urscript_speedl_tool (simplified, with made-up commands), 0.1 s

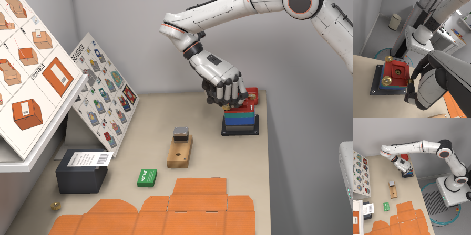R 84 791 1636, 4 100 -1, 84 -4 -54, 7, tips 24 46 155, 25 85 156, 9 64 91, -14 61 81, -31 59 73. Base. Camera 1677, -4 44 90, 100 9 0

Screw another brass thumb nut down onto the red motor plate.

speedl(in_tool([-0.009, -0.010, -0.008, -0.02, -0.09, 1.38]), a=5)
rq_move(255)
set_thumb([0.000, -0.039, 0.020])
set_index([0.000, 0.031, 0.020])
set_middle([0.000, 0.000, 0.000])
set_ring([0.000, 0.000, 0.000])
set_little([0.000, 0.000, 0.000])
set_base([0.000, 0.000, 0.00])
